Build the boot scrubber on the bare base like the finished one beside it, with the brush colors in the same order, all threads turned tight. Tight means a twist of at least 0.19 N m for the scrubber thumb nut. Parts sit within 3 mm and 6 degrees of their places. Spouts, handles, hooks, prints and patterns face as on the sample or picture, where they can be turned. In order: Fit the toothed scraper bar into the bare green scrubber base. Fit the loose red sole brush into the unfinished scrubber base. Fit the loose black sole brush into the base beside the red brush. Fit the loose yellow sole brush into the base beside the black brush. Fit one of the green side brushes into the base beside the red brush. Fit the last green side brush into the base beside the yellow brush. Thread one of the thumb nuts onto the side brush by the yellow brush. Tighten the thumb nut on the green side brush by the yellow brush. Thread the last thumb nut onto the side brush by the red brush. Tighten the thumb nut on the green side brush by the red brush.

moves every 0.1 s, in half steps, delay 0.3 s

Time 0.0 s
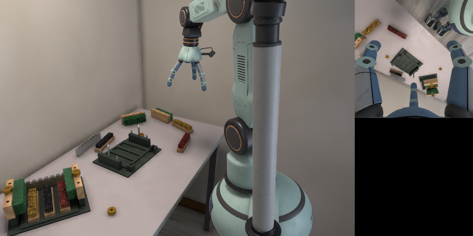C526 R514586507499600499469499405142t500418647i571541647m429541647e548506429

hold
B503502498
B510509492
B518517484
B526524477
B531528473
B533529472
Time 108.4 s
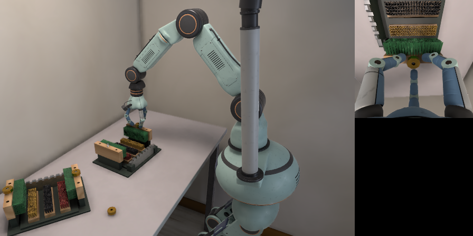C526 R455649535499600499434500575040t500472646i524514646m476515646e516528510

R500500500500392500500
R500500500500392500500
R500500500500388500500
R500500500500390500500
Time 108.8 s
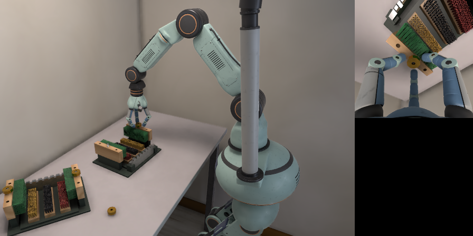C526 R455649535499600499401499513040t500472646i524514646m476515646e516528510

R500500500500390500500
R500500500500392500500
R500500500503390501500
R500500500501390502500
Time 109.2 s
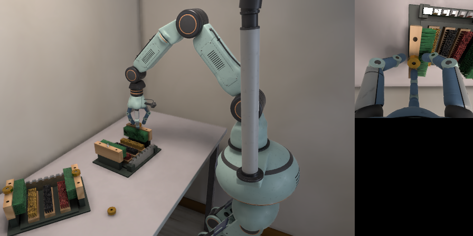C526 R455649535500600499423499436040t500472646i524514646m476515646e516528510

R500500500500388500500
R500500500500390500500
R500500500500390500500
R500500500500390500500
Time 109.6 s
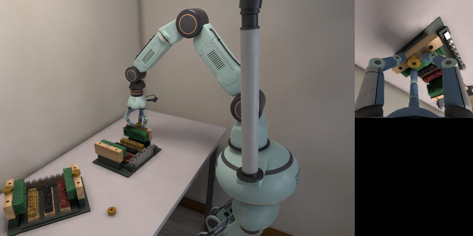C526 R455649535499600499495499400040t500472646i524514646m476515646e516528510

R500500500501398502500
R500500500501436502500
hold
hold
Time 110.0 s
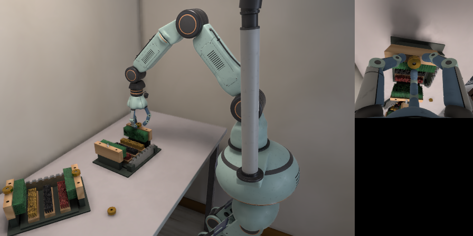C526 R455649535500600499570499429040t500472646i524514646m476515646e516528510

R500500500500500500500
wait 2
Rt500505500i497498500m503498500
R501500497500502500500
R501500497500504500500t500505500i497498500m503498500
R500500500500506500500t500505500i496498500m503498500
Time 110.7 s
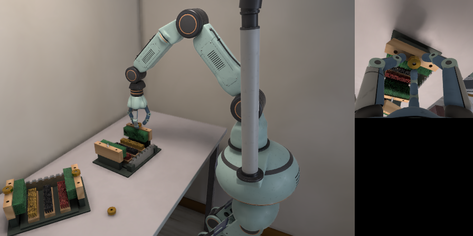C526 R455649535499600499582500443040t500472646i524514646m476515646e516528510

R500500500500510500500t500503500m503498500
R500500500500518500500i496498500m503498500
R500500500500552500500t500504498i495497498m504497498
R500500500500590500500t500512495i486492493m513492494
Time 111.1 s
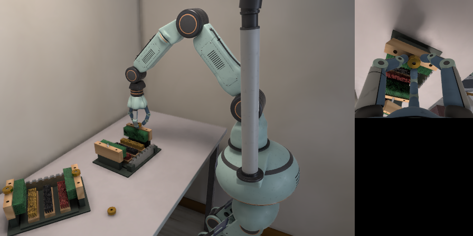C526 R455649535499600499580500441031t500478646i521512646m479512646e516528510

R500500500499606498500t500513494i484491491m514492492
R500500500499608498500t500514494i483491491m515491492
R500500500500612500500t500515493i482490490m516490491
R500500500500610500500t500516492i480489489m517489490
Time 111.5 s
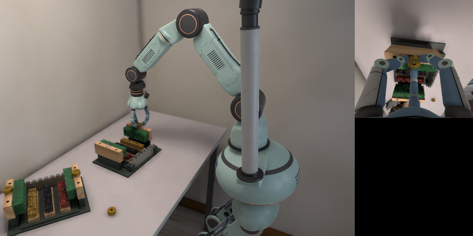C526 R455649535499600499551500414025t500480646i519510646m483510645e516528510

R500500500500610500500t500518491i478488487m519488488
R500500500500612500500t500519490i477487486m520487487
R499500498500610500500
R499500498498610501500t500518491i478487487m519487488
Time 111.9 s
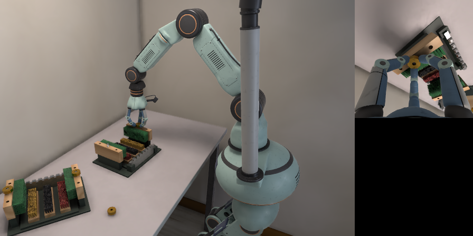C526 R455649535500600499472499404023t500481646i518510646m484510645e516528510

R500498500498608501500
R500498500500610500500
R499500498500612500500
R499500498500610500500i480488487m518488489
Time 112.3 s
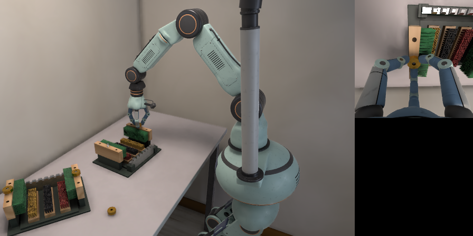C526 R455649535500600499410499456023t500481646i517510645m483510645e516528510

R500500500498612501500
R498500501498610501500
R498498501500610500500
R499500498500610500500
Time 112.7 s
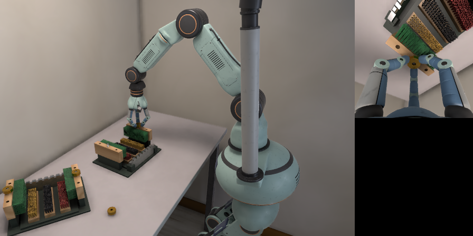C526 R455649535500600500407500537023t500481646i517510645m483510645e516528510

R499500498500610500500
R500498500500612500500
R498500501500610500500
R498500501500610500500
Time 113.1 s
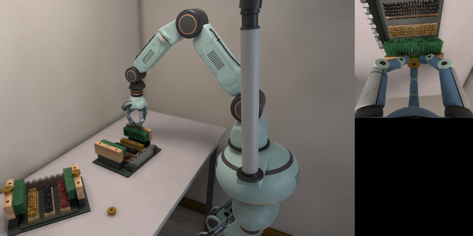C526 R455649535500600499475501597023t500481646i517511645m483510645e516528510

R500498500500612500500
R500500500500612500500i480486488
R500500500500610500500
R500498500500610500500
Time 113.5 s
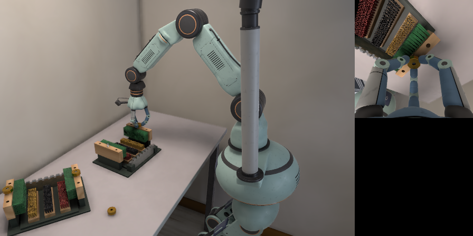C526 R455649535500600499545501589023t500481646i517511645m483510645e515528510

R500500500500610500500
R500500500500604500500
R500500500500564500500
hold
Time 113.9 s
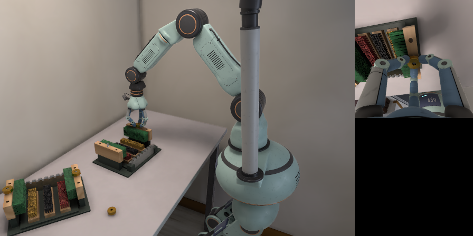C526 R455649535500600499596501527023t500481646i517510646m483510645e516528510

Rt500515493i483489490m514489492
Rt500512494i487491492m510491494
Rt500509496i490493495m508493496
Rt500503499i496497499m503498499
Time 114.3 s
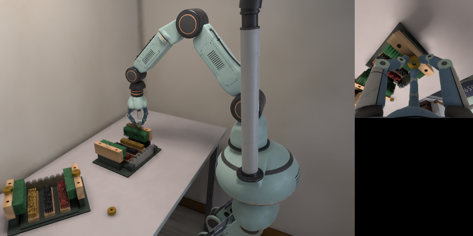C526 R455649535499600499597501478023t500481646i517510646m483510645e516528510

R500500500500496500500t500499500i501500500m500501500
R500500500500488500500t500497500i502501500m498502500
R500500500500476500500t500496500i504502500m496502500
R498500501500442500500t500493500i505503500m494503500
R498500501500408500500m496502501
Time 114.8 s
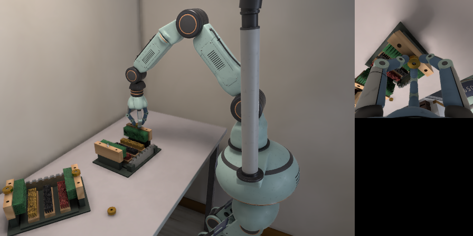C526 R455649535499600499598501482028t500479646i519511646m481511646e516528510

R500500500502392499500m497501501
R500500500500390500500
R500500500500392500500
R500500500500392500500
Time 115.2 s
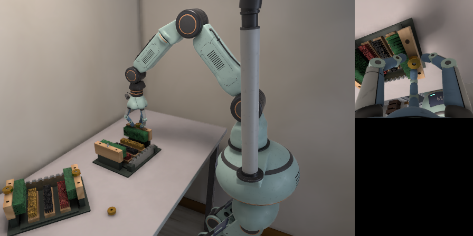C526 R455649535500600499595501531039t500472646i524514646m477514646e516528510

R500500500500392500500
R500500500500390500500
R500500500500390500500
R500500500500392500500
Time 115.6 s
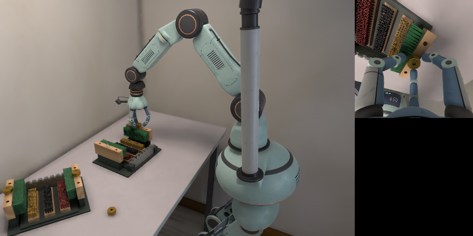C526 R455649535500600499542501591040t500472646i524514646m476513646e515528510

R500500500500392500500
R500500500500392500500
R500500500500390500500
R500500500500392500500
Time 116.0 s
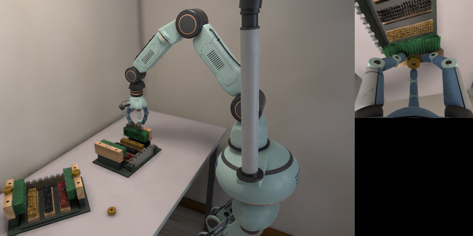C526 R455649535500600499452500588040t500472646i524514646m476513646e515528510

R500500500500390500500
R500500500500390500500
R500500500500392500500
R500500500500390500500
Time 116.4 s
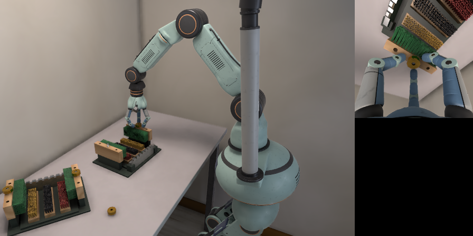C526 R455649535500600499406500533040t500472646i524514646m476513646e516528510

R500500500500390500500
R500500500500390500500
R500500500500390500500
R500500500500390500500
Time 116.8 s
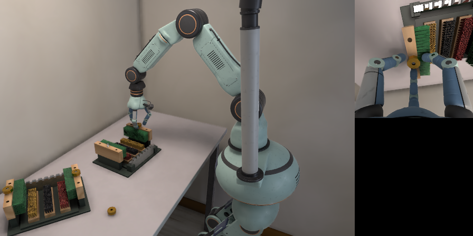C526 R455649535500600499412499453040t500472646i524514646m476513646e516528510

R500500500500392500500
R500500500501390502500
R500500500501392502500
R500500500500392500500
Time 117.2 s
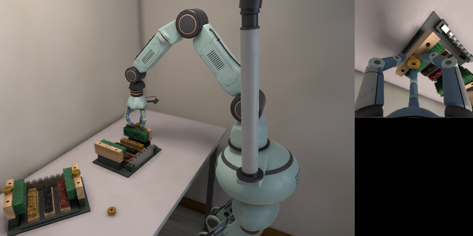C526 R455649535500600499475499403040t500472646i524514646m476513646e515528510

R500500500500390500500
R500500500500398500500
R500500500500436500500
hold
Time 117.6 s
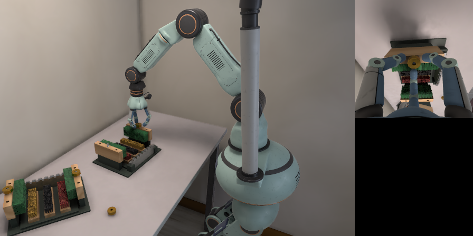C526 R455649535500600499554499416040t500472646i524514646m476513646e516528510

hold
hold
hold
Rt500511500i491495500m509495500
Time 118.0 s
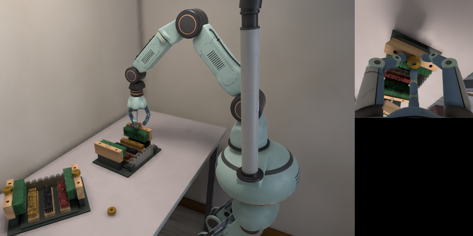C526 R455649535500600499582499443040t500472646i524514646m476513646e515528510

R500500500501502502500t500507498i491494497m510495497
R500500500501504502500t500502500i498498500m503499500
R500500500500506500500t500501499i498499499m502499499
R500498500500508500500t500515494i482490491m518490490
R500500500500518500500t500527486i468482478m532482477
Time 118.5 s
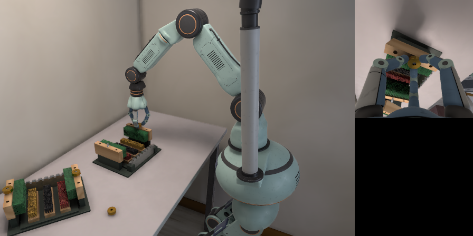C526 R455649535499600499581500442026t500478646i519511646m482510646e516528510

R500500500500554500500t500531481i463479469m537479469
R500498500499590498500
R500498500499604498500
R502498499500610500500
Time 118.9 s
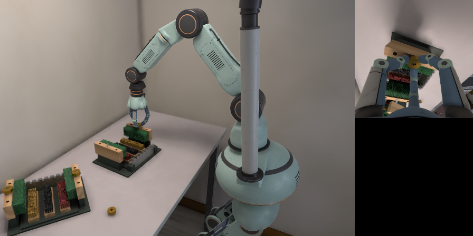C526 R455649535499600499573500431022t500481645i517509645m484509645e516528510

R502498499500610500500
R502498499500610500500
R500498500500610500500
R500498500500608500500
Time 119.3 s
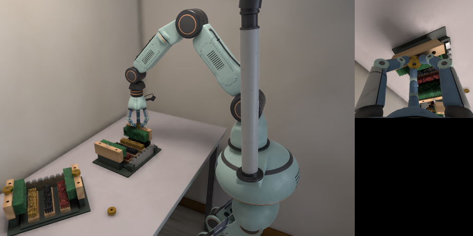C526 R455649535499600499503499400021t500481645i517510645m484508645e515528510

R499498498500610500500
R499498498498608501500
R499498498498610501500m537483470
R499498498500612500500
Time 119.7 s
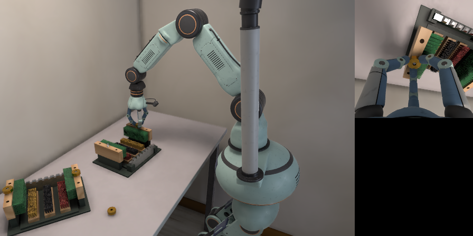C526 R455649535500600500427500431021t500481645i517510645m484508645e515528510

R499498498500610500500
R497498499500610500500
R497498499500612500500
R497498499500610500500
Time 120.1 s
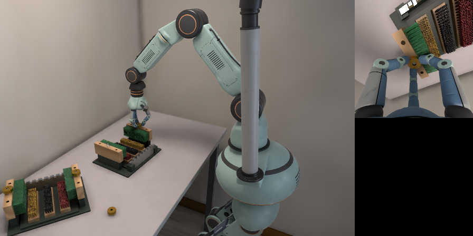C526 R455649535500600499400500506021t500481645i517510645m484508645e515528510

R497498499498610501500
R497498499501610502500
R498498501501610502500
R497498502500612500500
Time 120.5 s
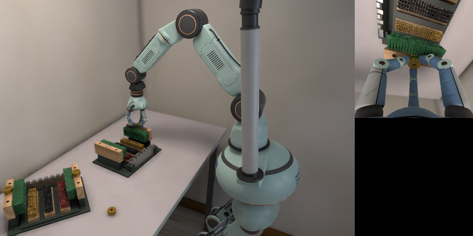C526 R455649535500600499437501578021t500481645i517510645m484508645e515528510

R497498502500612500500
R497498502500610500500
R497498502500610500500
R499498503500612500500
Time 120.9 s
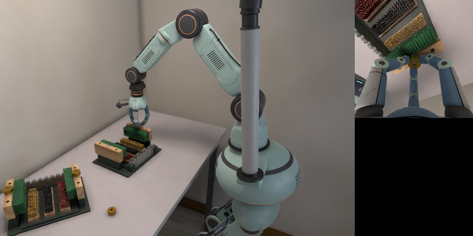C526 R455649535500600499516501599021t500481645i517510645m484508645e515528510

R499498503501612502500
R498498504501610502500i460486469m532477471
R497496506500610500500i457489469m528474473
R498496508500602500500i455492469m525472474
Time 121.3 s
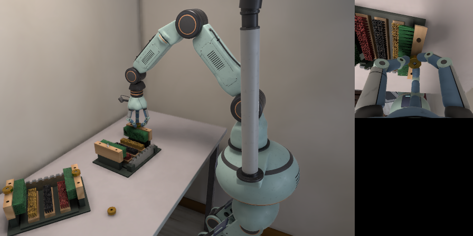C526 R455649534500600499584501555022t500482644i521503645m489514644e515528510

R501496509500564500500i454494468m523469474
R502496508500526500500t501526483i454495468m522467473
Rt501526483i454497469m521466473
Rt501526483i453498469m521465472
